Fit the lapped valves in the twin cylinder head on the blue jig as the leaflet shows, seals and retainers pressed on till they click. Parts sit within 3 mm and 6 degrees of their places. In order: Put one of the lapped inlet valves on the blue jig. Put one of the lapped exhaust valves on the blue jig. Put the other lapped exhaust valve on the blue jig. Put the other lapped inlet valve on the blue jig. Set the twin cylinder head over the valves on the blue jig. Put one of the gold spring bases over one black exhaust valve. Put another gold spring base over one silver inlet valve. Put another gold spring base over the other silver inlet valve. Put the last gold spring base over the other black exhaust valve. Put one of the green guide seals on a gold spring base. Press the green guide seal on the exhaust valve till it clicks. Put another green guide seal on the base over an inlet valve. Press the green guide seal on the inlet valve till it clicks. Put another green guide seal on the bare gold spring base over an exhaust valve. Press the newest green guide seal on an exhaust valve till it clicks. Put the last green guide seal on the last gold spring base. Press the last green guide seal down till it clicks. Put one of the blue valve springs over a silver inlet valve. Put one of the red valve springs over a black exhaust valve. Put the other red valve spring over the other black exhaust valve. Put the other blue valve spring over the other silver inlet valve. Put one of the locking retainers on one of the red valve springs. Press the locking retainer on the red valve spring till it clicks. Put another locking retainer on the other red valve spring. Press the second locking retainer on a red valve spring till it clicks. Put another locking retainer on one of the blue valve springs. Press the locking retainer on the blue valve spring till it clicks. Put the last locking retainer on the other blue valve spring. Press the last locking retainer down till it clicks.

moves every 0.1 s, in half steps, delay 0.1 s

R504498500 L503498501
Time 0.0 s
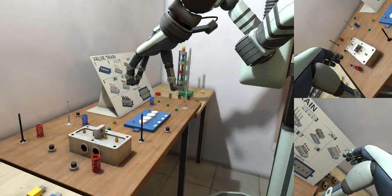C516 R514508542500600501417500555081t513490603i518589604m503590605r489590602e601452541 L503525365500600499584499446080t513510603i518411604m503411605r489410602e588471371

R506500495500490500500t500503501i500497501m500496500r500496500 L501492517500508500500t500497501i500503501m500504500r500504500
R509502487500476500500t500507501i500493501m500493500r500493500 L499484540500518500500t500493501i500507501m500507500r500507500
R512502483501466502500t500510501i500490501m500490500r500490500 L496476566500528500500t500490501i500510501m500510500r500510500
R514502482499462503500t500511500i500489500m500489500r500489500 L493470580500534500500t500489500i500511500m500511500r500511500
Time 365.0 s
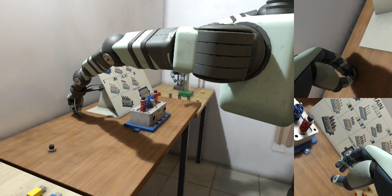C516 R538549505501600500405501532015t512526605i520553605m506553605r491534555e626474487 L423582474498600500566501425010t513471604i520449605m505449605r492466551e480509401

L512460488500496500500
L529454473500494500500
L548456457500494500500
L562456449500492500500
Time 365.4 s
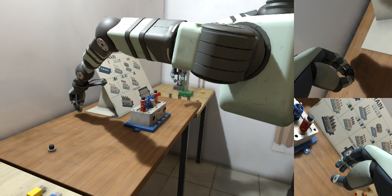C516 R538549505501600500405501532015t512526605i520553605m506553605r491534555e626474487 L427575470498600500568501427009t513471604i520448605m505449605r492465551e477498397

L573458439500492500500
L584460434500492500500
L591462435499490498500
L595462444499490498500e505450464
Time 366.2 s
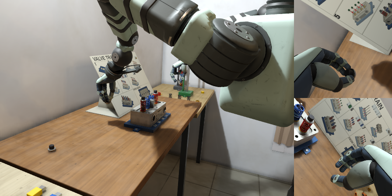C516 R538549505501600500405501532015t512526605i520553605m506553605r491534555e626474487 L466557450498600502578503438009t513471604i520448605m505449605r492465551e479467381

L606462519498488501500
L604466529500490500500
L605470535500490500500e569484563
L597480532499490498500
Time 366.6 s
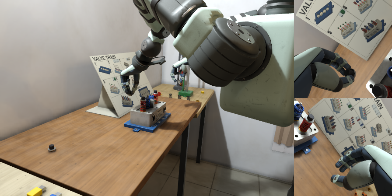C516 R538549505501600500405501532015t512526605i520553605m506553605r491534555e626473487 L489550456497600501583503444009t513471604i520448605m505449605r492465551e493461393

L575498524500490500500
L550508516500492500500
L523506507
hold
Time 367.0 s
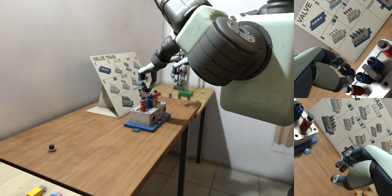C516 R539549505501600500405501532015t512526605i520553605m506553605r491534555e626473487 L501550461498600501586503448009t513471604i520448605m505449605r492465551e502461400

hold
hold
hold
L499500498
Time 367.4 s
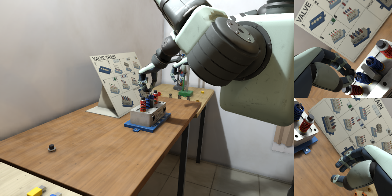C516 R538549505501600500405501532015t512526605i520553605m506553605r491534555e626473487 L501550461498600501586502449009t513471604i520448605m505449605r492465551e503461401

Lt500498500m500502499
hold
L498498496
hold
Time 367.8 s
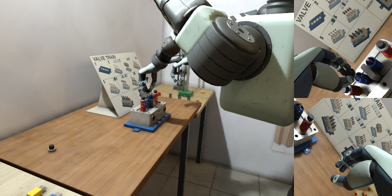C516 R538549505501600500405501532015t512526605i520553605m506553605r491534555e626473487 L500550461498600501586502448010t513471604i520449605m505450605r492465551e502461401

hold
L499500498
L499504498
L499508498
L501512497
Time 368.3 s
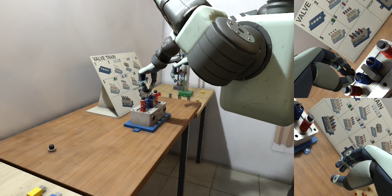C516 R538549505501600500405501532015t512526605i520553605m506553605r491534555e626473487 L500551461498600501586502448009t513471604i520449605m505450605r492465551e502462401

L501518497502498499500
L501522497501500497500
L499516498
L499506498499500498500
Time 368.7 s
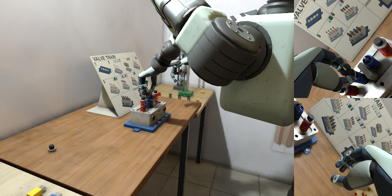C516 R538549505501600500405501532015t512526605i520553605m506553605r491534555e626473487 L500554461499600501586502449009t513471604i520449605m505450605r492465551e502464403

hold
Lt501496499i500500501
Lt501497499
Lt500499500i500501500m500501500
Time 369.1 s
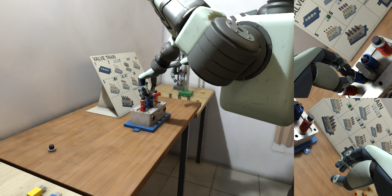C516 R538549505501600500405501532015t512526605i520553605m506553605r491534555e626473487 L500555461500600501586501449009t513472604i520449605m505450604r492465551e502464403

Lt500501500i500500499m500499500
L497498499
L496498500
L498498496
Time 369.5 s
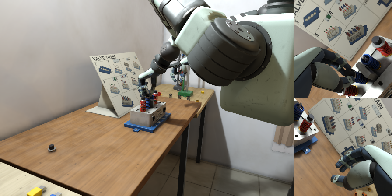C516 R538549505501600500405501532015t512526605i520553605m506553605r491534555e626473487 L500555461500600501586501449012t513473604i520449604m505449605r492465551e501464403

L500498491
L503498492i500501500
L505500497t500500499m500499500
L505500502t500501500i500499500
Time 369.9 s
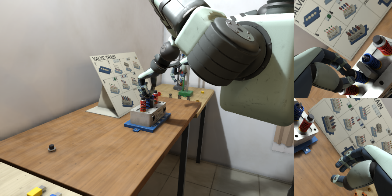C516 R538549505501600500405501532015t512526605i520553605m506553605r491534555e626473487 L500555460500600501586501449012t513473604i520449604m505449605r492465551e501464403

L502498504i500499500m500499500
L498488501m500499500
L497478495t500501500m500498500r500500501
L506480489t500501500i500499500r500501503
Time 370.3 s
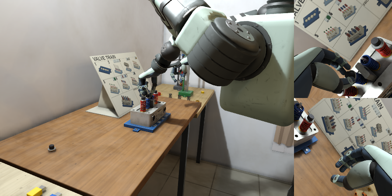C516 R538549505501600500405501532015t512526605i520553605m506553605r491534555e626473487 L501554462500600501586501449013t513474604i520448604m505448605r492465551e502464403

L515492484i500498501m500498501
L516500488r500500503
L510504493
L505506496r500500501
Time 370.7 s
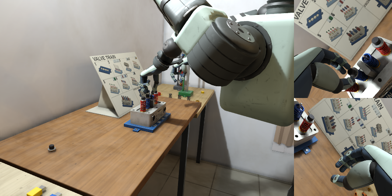C516 R538549505501600500405501532015t512526605i520553605m506553605r491534555e626473487 L503552459500600501586501449016t513475604i520446605m505446605r492466555e503462402

L502510495
L502510495
L504514494
L504520494i500499500
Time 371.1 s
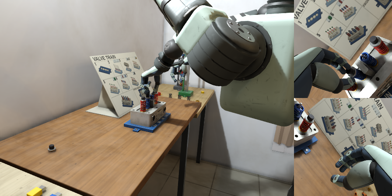C516 R538549505501600500405501532015t512526605i520553605m506553605r491534555e626473487 L503553459499600502586502449016t513475604i520446605m505446605r492466555e503462403

L506524493
L507526492m501499501
L507528492
L507530492i500499501m501499501
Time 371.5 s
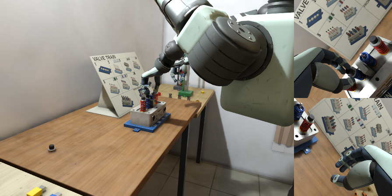C516 R538549505501600500405501532015t512526605i520553605m506553605r491534555e625473487 L504554459498600503586503449016t513475604i520446604m505446604r492466555e504463403

hold
hold
L502510495i499499502m500499502
L497494499
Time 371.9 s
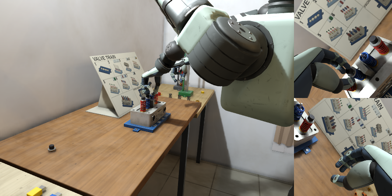C516 R539549504501600500405501532015t512526605i520553605m506553605r491534555e625473487 L504554459497600503586504449016t513475604i520446604m505446604r492466555e504463403

L486492504
L479496508e483508497
L484508503i500500499m500501499
L494520501i501501499
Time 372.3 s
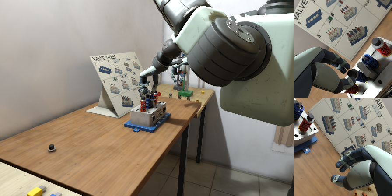C516 R538549505501600500405501532015t512526605i520553605m506553605r491534555e626473487 L501553461499600501586501449017t513475604i519445606m505445606r492466555e502463402

L499516498
L499506498
hold
Lt500499500i500502500m500502500
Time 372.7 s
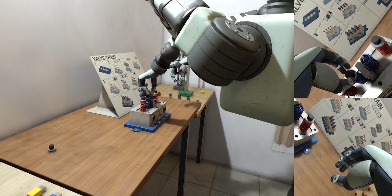C516 R538549505501600500405501532015t512526605i520553605m506553605r491534555e626473487 L500556461500600501586501449016t513475604i520446605m505446605r492466555e501465403

Lt500496500i500505500m500505500
hold
Lt500499500i500501500m500501500
Lt500499500i499500500r500500499
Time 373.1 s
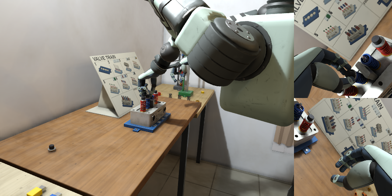C516 R538549505501600500405501532015t512526605i520553605m506553605r491534555e626473487 L500556461500600501586501449011t513473604i520449606m505450605r492466555e501465403

Lt500497499i499502499m500501499
L501498497
L501494497r500500499
L501488497m500501500
L500476496i500501500
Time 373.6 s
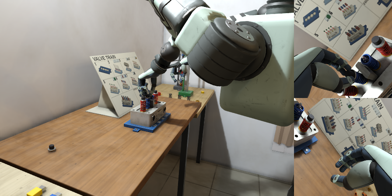C516 R538549505501600500405501532015t512526605i520553605m506553605r491534555e626473487 L500555461500600501586501449010t512473604i520450605m505450605r492466554e501465403

L500466496
L500474496
hold
Lt500500501r500500502
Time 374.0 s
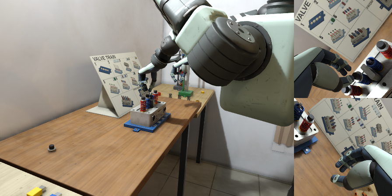C516 R538549505501600500405501532015t512526605i520553605m506553605r491534555e626473487 L500550461499600501586501449007t513471604i520451605m505451605r492466554e502461401

Lr500500501
hold
L501500497r500500501
hold
L501500497
hold
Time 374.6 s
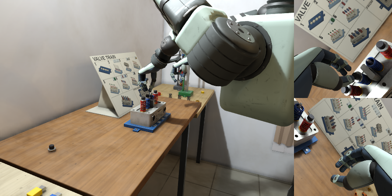C516 R538549505501600500405501532015t512526605i520553605m506553605r491534555e626473487 L500550461500600501586501449007t513471605i520451605m505451605r492466556e502462401

hold
L497498495i500499500m500499500
L487490486t500504500i500496500m500496500
L472482473t500502500i500498500m500498500
L450494455t500505500i500495500m500496500
L431510437t500507500i500493500m500494500
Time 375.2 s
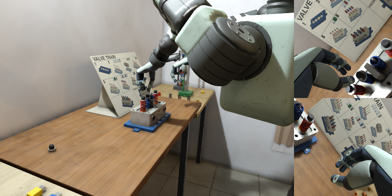C516 R538549505501600500405501532015t512526605i520553605m506553605r491534555e626473487 L498549459499600501586501449012t512473605i520449605m505448605r492466556e500460398

L421522431m500494500
L421526431
L422526433e437520437
L424526432e437526432
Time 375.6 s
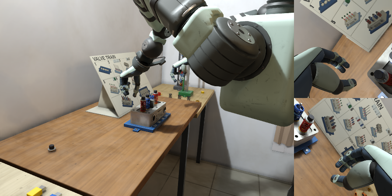C516 R538549505501600500405501532015t512526605i520553605m506553605r491534555e626473487 L480553444499600501586501449024t512479605i520442605m505442605r492466556e484461382

L424528432
L423530430
L422530433
L423528435
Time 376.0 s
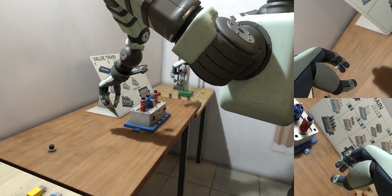C516 R538549505501600500405501532015t512526605i520553605m506553605r491534555e626473487 L463560429499600500586501449025t512480605i520442605m505442605r492466556e472467365

L423528435
L425530434e473544413
L425530434e479548417
L423530435e486546423
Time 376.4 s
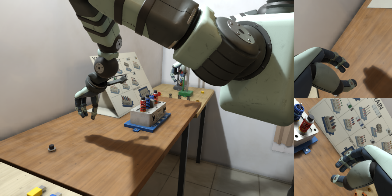C516 R538549505501600500405501532015t512526605i520553605m506553605r491534555e626473487 L446566415499600500586501449025t512480605i520442605m505442605r492466556e467476346

L423530435e492544431
L428530436e497540442
L440524448e499532456
L455516461e500524471
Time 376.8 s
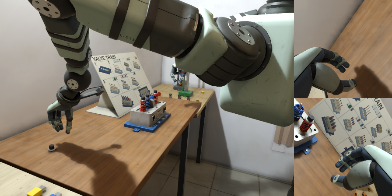C516 R538549504501600500405501532015t512526605i520553605m506553605r491534555e626473487 L432572403499600500586500449025t512480605i520442605m505442605r492466556e466483335

L476508478e499512489
Le499504498
hold
hold
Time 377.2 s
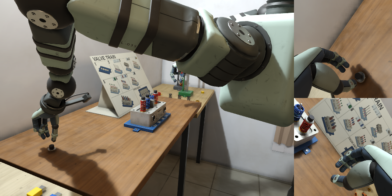C516 R538549504501600500405501532015t512526605i520553605m506553605r491534555e626473487 L425575398499600500586501449025t512480605i520442605m505442605r492466556e466486330

hold
hold
L503496501
L504496503
hold
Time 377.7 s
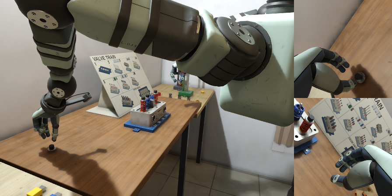C516 R538549504501600500405501532015t512526605i520553605m506553605r491534555e626473487 L425575398499600500586501449025t512480605i520442605m505442605r492466556e466486331

hold
hold
L503516496
L503534496
